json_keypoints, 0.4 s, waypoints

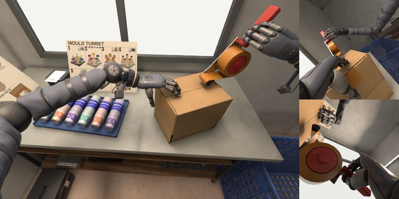R 642 -310 1194, 93 36 1, -34 87 35, 15, tips 24 33 124, 20 64 126, 3 61 126, -13 59 120, -27 58 109. L 524 -32 989, 1 -49 -87, -11 87 -49, 96, tips 15 10 124, 21 -100 125, 4 -105 126, -13 -105 121, -28 -102 103. Base. Head 4 46. Camera 129 5 1391, 70 4 -72, 6 -100 0
{"right": {"points": [530.3, -352.8, 1192.2, 648.2, -324.9, 1187.5, 636.4, -294.6, 1199.7], "thumb": [23.7, 32.7, 123.8], "index": [20.3, 63.6, 125.7], "middle": [3.4, 61.3, 125.9], "ring": [-12.5, 59.4, 119.9], "little": [-26.9, 57.8, 109.1]}, "left": {"points": [523.3, 26.5, 1094.0, 517.6, 17.8, 961.2, 530.6, -82.6, 1017.8], "thumb": [14.9, 10.4, 123.6], "index": [21.1, -100.5, 125.3], "middle": [4.0, -104.9, 125.5], "ring": [-12.8, -105.0, 121.4], "little": [-28.1, -102.5, 103.3]}, "base": [0.0, 0.0, 0.000], "head": [0.062, 0.800]}

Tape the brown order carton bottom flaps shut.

{"right": {"points": [507.6, -300.3, 1201.3, 622.9, -265.5, 1203.1, 615.4, -246.6, 1204.3], "thumb": [16.3, 59.7, 111.8], "index": [20.3, 47.5, 119.6], "middle": [4.3, 53.3, 121.9], "ring": [-12.2, 57.4, 119.1], "little": [-26.9, 57.6, 109.1]}, "left": {"points": [524.8, 23.4, 1086.0, 518.5, 13.2, 956.1, 530.2, -77.3, 1003.1], "thumb": [14.6, 10.4, 123.5], "index": [20.5, -89.4, 127.4], "middle": [3.9, -99.8, 125.5], "little": [-27.8, -103.5, 102.9]}}
